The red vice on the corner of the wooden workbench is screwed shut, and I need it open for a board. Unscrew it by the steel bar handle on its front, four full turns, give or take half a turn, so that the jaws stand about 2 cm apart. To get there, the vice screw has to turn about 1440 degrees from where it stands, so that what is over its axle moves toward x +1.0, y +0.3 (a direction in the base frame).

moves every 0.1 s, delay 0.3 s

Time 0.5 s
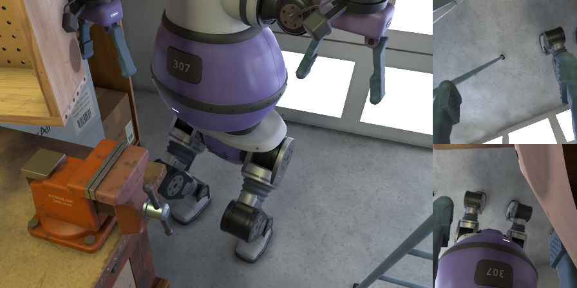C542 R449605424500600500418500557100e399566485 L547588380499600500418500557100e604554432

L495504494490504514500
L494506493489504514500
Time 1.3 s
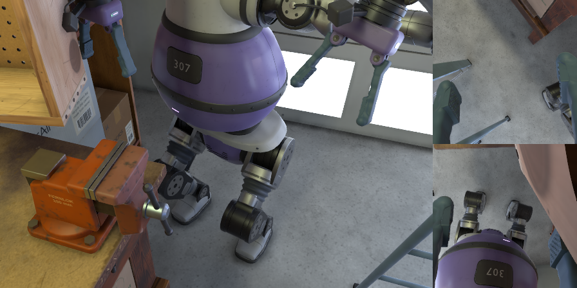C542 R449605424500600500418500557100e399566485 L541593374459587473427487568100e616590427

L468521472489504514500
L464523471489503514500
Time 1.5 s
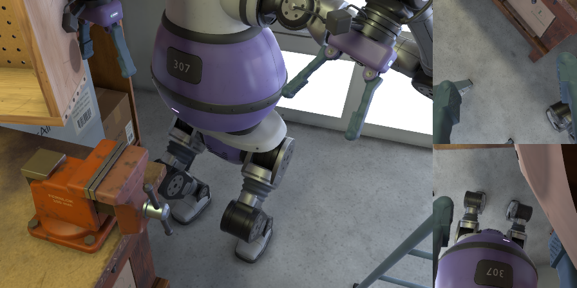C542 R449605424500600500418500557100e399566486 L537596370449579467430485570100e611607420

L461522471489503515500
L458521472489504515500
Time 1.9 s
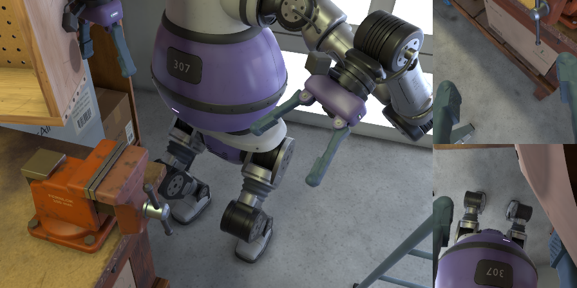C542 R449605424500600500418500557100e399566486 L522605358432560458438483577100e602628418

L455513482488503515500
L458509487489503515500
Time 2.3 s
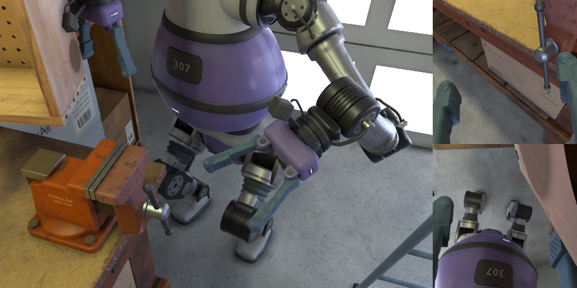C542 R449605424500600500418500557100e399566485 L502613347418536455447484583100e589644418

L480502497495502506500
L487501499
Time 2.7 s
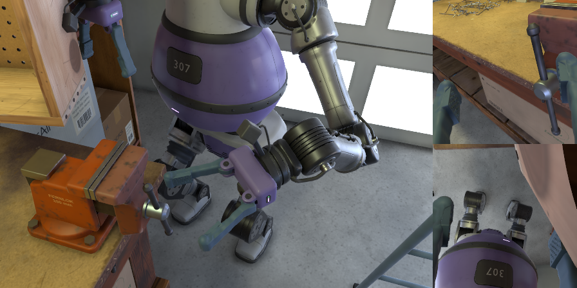C542 R449605424500600500418500557100e399566485 L488616343412515456454487588100e576654419

hold
hold
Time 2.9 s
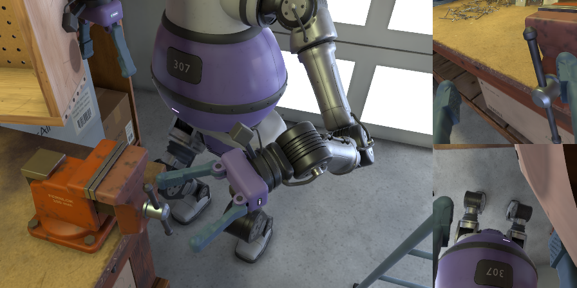C542 R449605424500600500418500557100e399566485 L485616343411514456454487588100e574655419

L496500495
L491499489
L491499484
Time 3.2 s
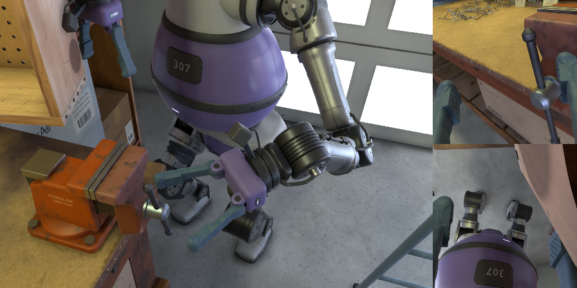C542 R449605424500600500418500557100e399566485 L485616343411513456454487588100e574655419

L493501481
L494506478
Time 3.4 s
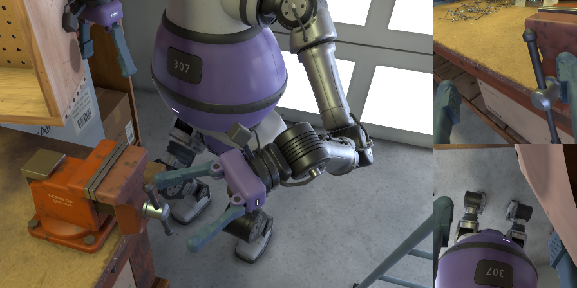C542 R449605424500600500418500557100e399566486 L484616342411513456454487588100e573655418

L494512474500499500500
L495522476
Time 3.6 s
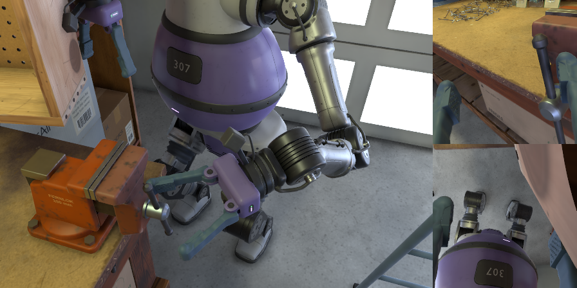C542 R449605424500600500418500557100e399566485 L482615339411513456454487588100e570653416

L497531481
L500536491
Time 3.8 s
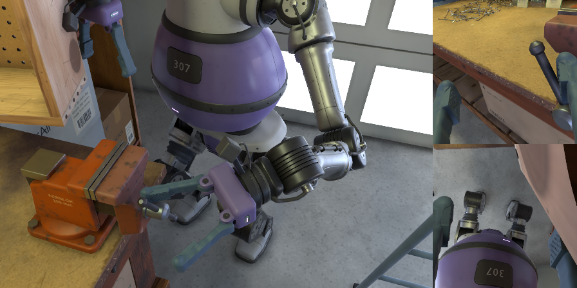C542 R449605425500600500418500557100e399566485 L480616334411513456455487588100e567652414

L503538501
L507534513
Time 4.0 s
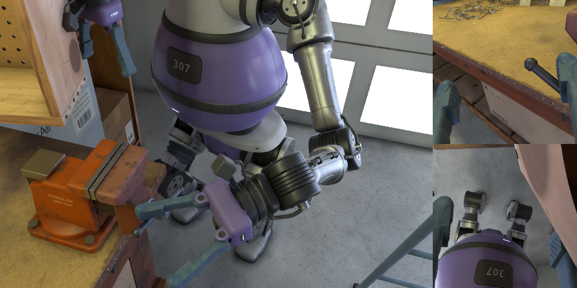C542 R449605424500600500418500557100e399566485 L479620329411513456455487588100e564652413

L509528524
L510517531
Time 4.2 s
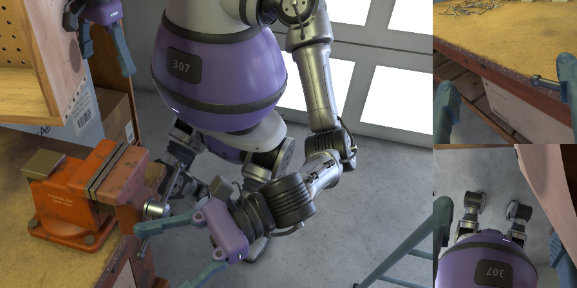C542 R448605424500600500418500557100e399566485 L478627327411513456454486588100e563654415

L510506535e519514526
L510493534
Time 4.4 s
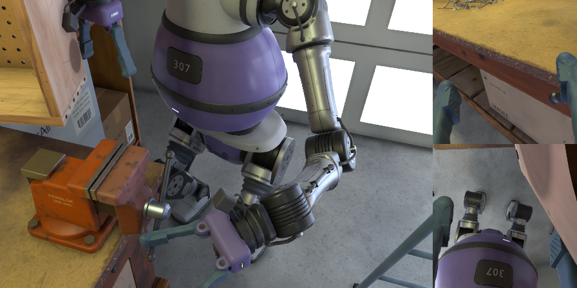C542 R449605424500600500418500557100e399566485 L480635329411513455454486588100e565658419

L508482530
L506472522
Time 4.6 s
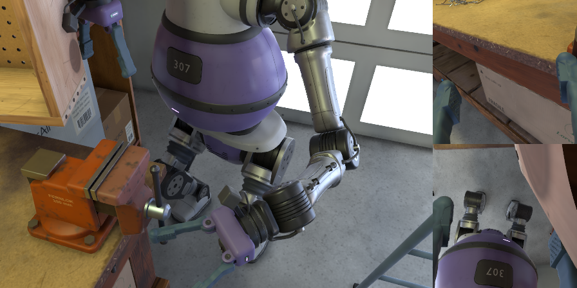C542 R449605424500600500418500557100e399566485 L482639336412513455454486587100e570661424

L504465512
L500464500
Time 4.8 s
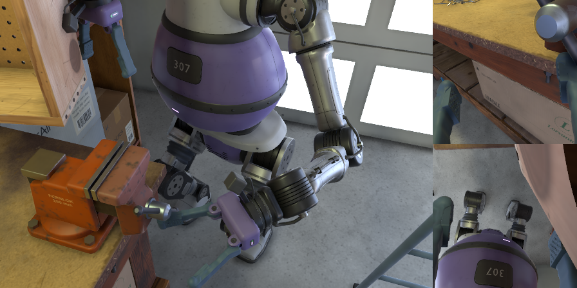C542 R449605424500600500418500557100e399566485 L485638343412513455453486587100e573663429

L498465489
L495471479
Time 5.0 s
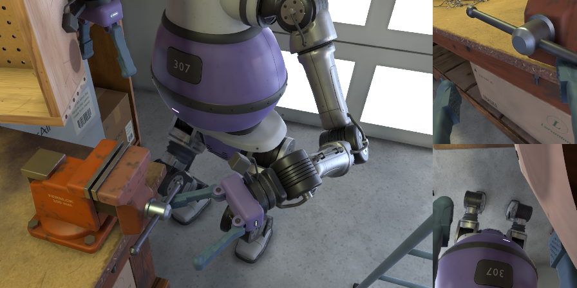C542 R449605424500600500418500557100e399566485 L486632348412514455453487587100e576663430

L493479471
L491493467
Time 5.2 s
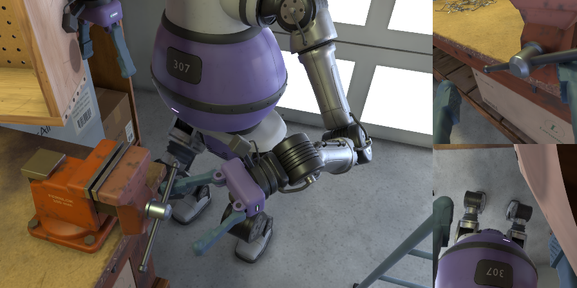C542 R448605424500600500418500557100e399566485 L486625348412514455453487587100e576660426

L492504466
L494517469
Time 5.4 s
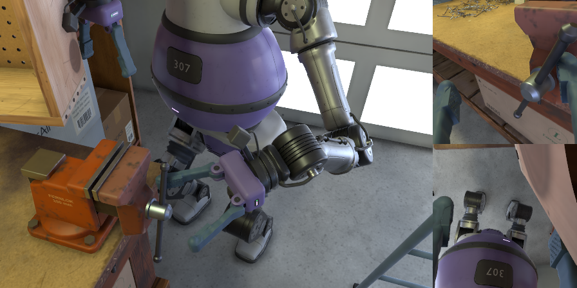C542 R449605424500600500418500557100e399566485 L484618344412514455454487588100e574656420

L495527474
L498536484
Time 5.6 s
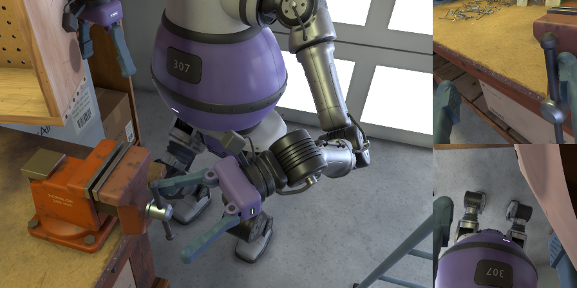C542 R448605424500600500418500557100e399566485 L482616337411514456454487588100e570653415

L501539495
L505538507
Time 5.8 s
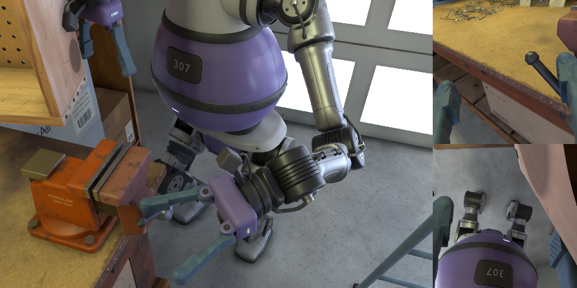C542 R449605424500600500418500557100e399566485 L480618330411513456454487588100e566652413

L508534518
L509525528
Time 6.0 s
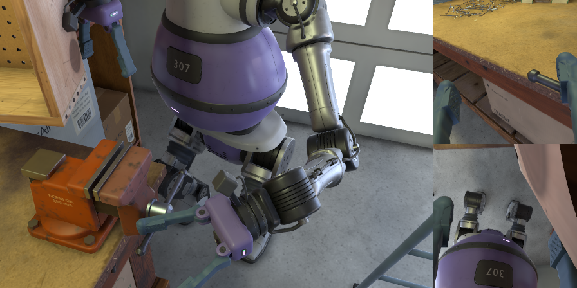C542 R448605424500600500418500557100e399566485 L479625327411513456455487588100e564653414

L510515533
L510501535e519511523
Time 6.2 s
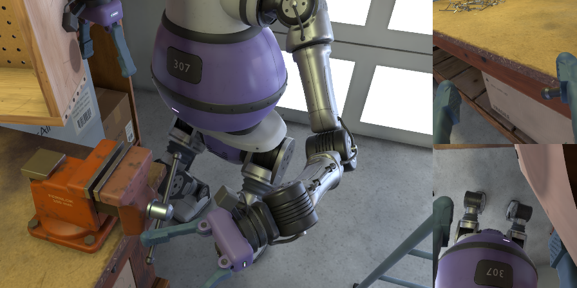C542 R449605424500600500418500557100e399566485 L481632328411513455454486588100e565656417

L509489533
L507478527
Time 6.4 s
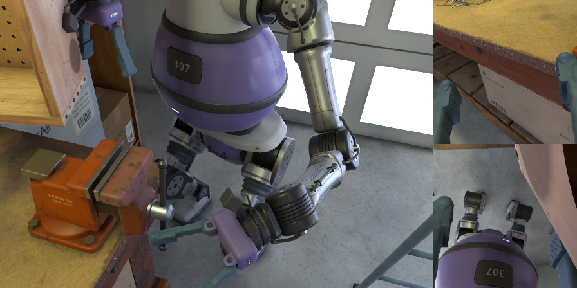C542 R449605424500600500418500557100e399566485 L483638333412513455454486587100e569660423

L505470518
L502465506
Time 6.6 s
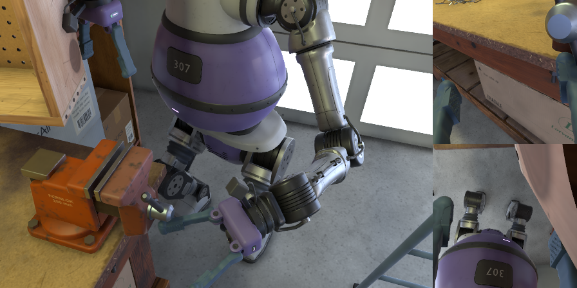C542 R449605424500600500418500557100e399566485 L485638340412513455453486587100e573662428

L499463495
L497468484
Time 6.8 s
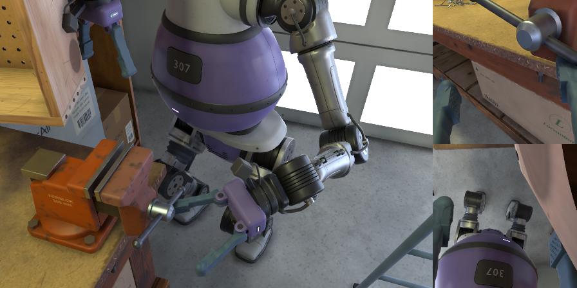C542 R449605424500600500418500557100e399566485 L487634346412514455453487587100e577663430

L494476475
L492486469
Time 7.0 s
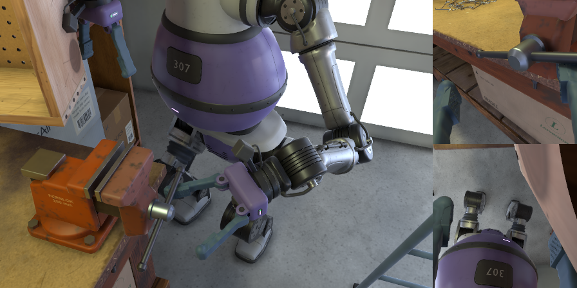C542 R448605424500600500418500557100e399566485 L487627348412514455453487587100e577660427

L491497465
L493511466
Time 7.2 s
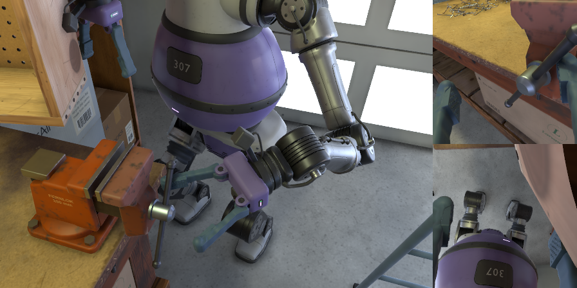C542 R449605424500600500418500557100e399566485 L486619345412514455454487588100e576657422

L494523471
L496532479
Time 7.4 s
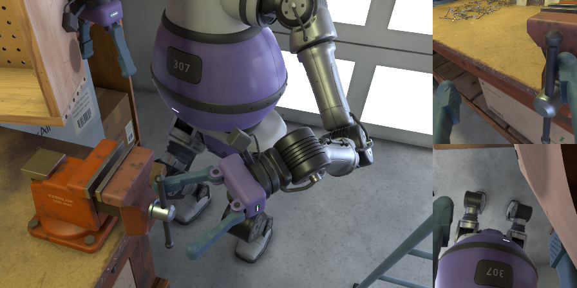C542 R448605424500600500418500557100e399566485 L484616339411514456454487588100e572653417

L499538488
L503539500
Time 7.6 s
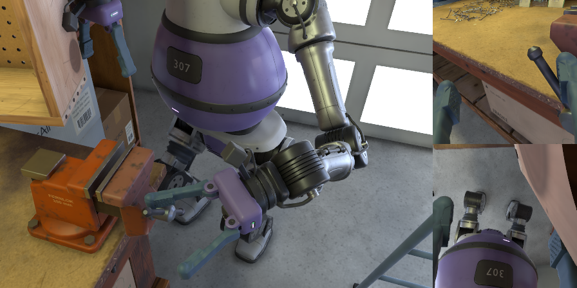C542 R449605424500600500418500557100e399566485 L482617332411513456455487588100e568651414

L507538511
L508531522
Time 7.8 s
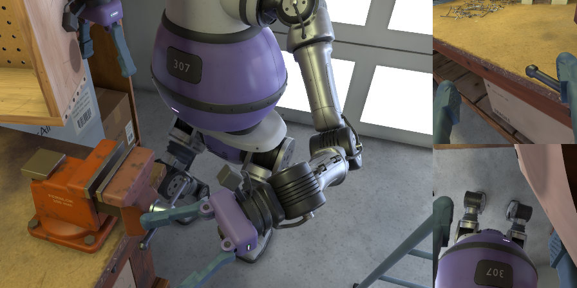C542 R448605424500600500418500557100e399566485 L481623327411513456455487588100e565652414

L509522530
L510509534
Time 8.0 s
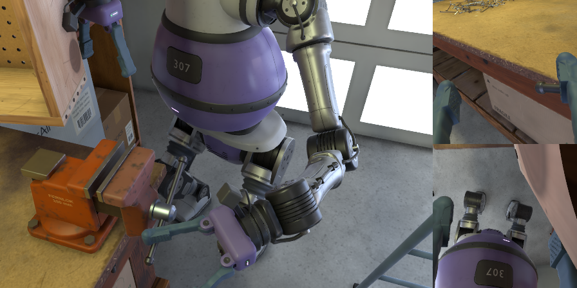C542 R449605424500600500418500557100e399566485 L481630327411513456454486588100e565655416

L510497535
L508484530e516504514
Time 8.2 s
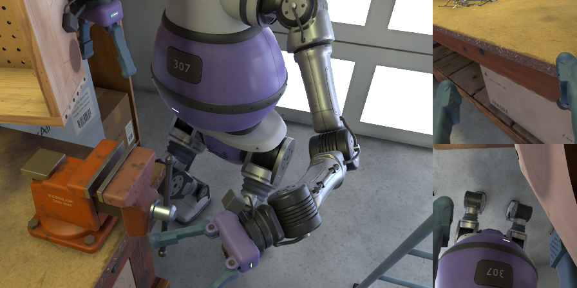C542 R449605424500600500418500557100e399566485 L483637331411513455454486588100e568659421

L506474524
L504467513
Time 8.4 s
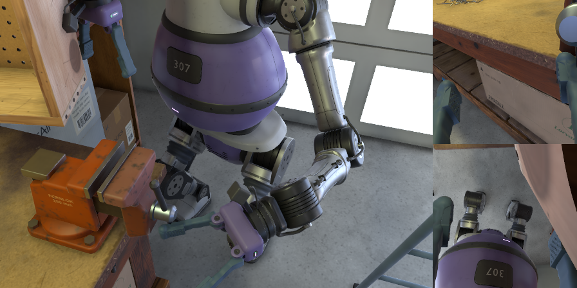C542 R449605424500600500418500557100e399566485 L486638338412513455453486587100e573662426

L501464501
L498466489
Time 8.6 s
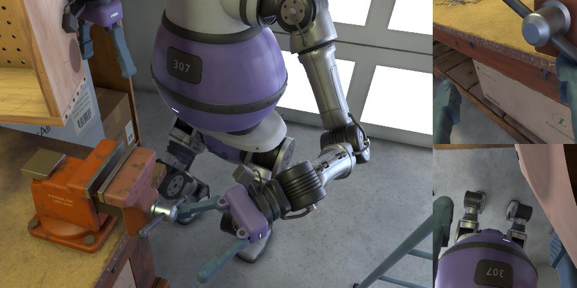C542 R449605424500600500418500557100e399566485 L488635345412513455453487587100e577662430

L495471480
L493481472
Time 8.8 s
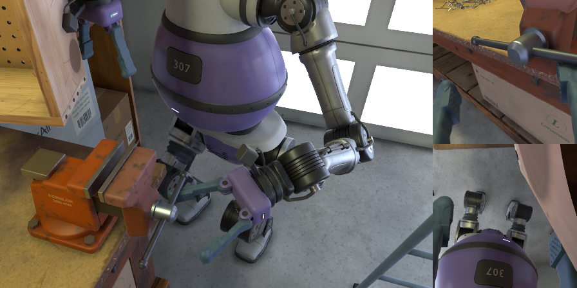C542 R448605424500600500418500557100e399566485 L488629348412514455453487587100e578661429

L492491467
L492504466
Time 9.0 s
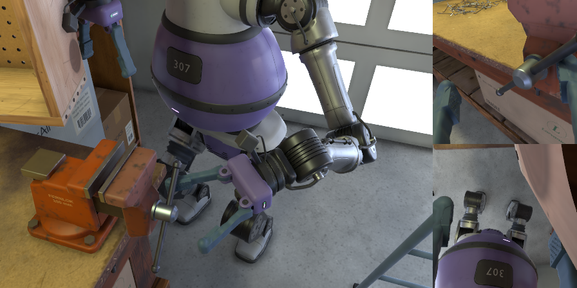C542 R449605424500600500418500557100e399566485 L488621346412514455454487588100e577658424

L493515467
L495526474
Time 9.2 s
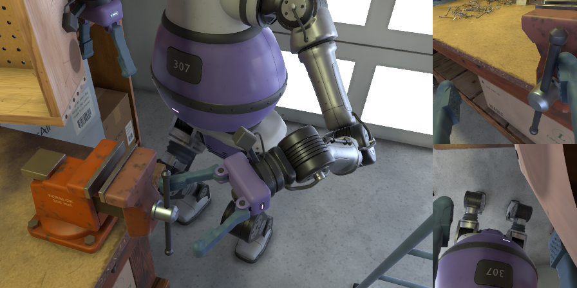C542 R449605424500600500418500557100e399566485 L486616340411514456454487588100e574654418

L497534482
L501539494
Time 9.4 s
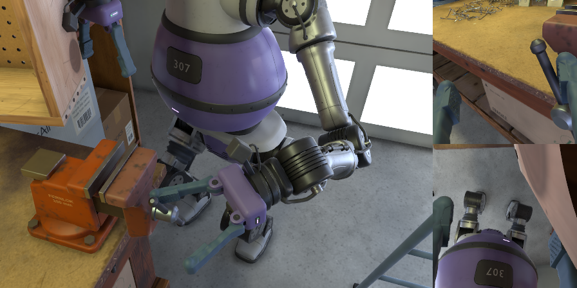C542 R449605424500600500418500557100e399566485 L484617333411513456454487588100e570652414

L505540505
L508536517
